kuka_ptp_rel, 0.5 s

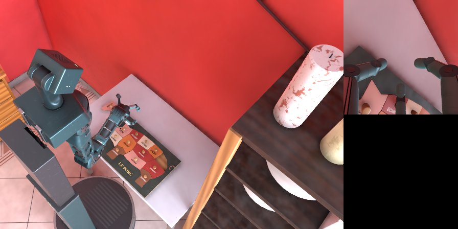R joints -13 -7 109 23 -74 73, 461 90 75, 62 -15 -77, 19 -92 34, 57, tips 0 -37 152, 32 18 152, -32 19 152. Torso joints 764. Base. Camera -202 -645 1736, 42 30 -86, 68 -73 8

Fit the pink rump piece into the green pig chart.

PTP_REL {A1 -22.71, A2 9.25, A3 -10.22, A4 -25.73, A5 8.76, A6 43.98}
GRIP(57.2)
